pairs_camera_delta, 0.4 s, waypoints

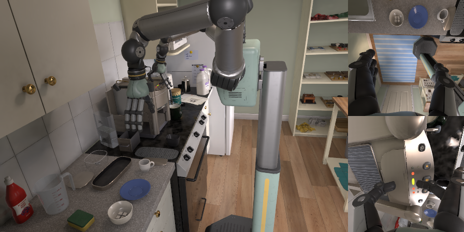R -121 -220 1591, -20 85 49, 92 34 -21, 41, tips 0 -30 129, 23 101 131, 0 28 130, -23 101 131. L -109 6 851, 9 91 40, 34 -41 85, 126, tips 0 76 145, 23 -74 147, 0 -74 147, -23 -74 147. Base. Camera 790, -9 -91 -41

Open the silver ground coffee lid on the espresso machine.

R: position x=-7 y=+4 z=+3 rotation rx=-0.1 ry=-0.5 rz=-0.2 grip=+1 thumb thumb_x=+0 thumb_y=+0 thumb_z=+0 index index_x=+0 index_y=+2 index_z=-2 middle middle_x=+0 middle_y=+0 middle_z=+0 ring ring_x=+0 ring_y=+2 ring_z=-2 | L: position x=+0 y=+0 z=+0 | base forward=+0 left=+0 turn_left=+0.0
